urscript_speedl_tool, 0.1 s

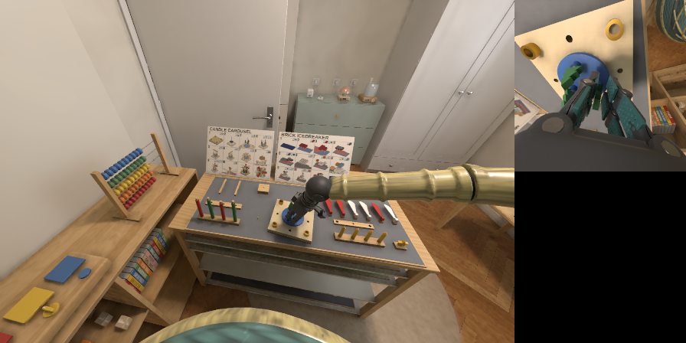R 156 610 468, -21 95 24, -74 1 -67, 16. Base. Camera 700, 0 61 79, 100 0 0

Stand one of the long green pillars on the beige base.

speedl(in_tool([-0.044, -0.005, -0.122, 0.00, 0.00, 0.00]), a=5)
rq_move(218)
set_base([0.000, 0.000, 0.00])
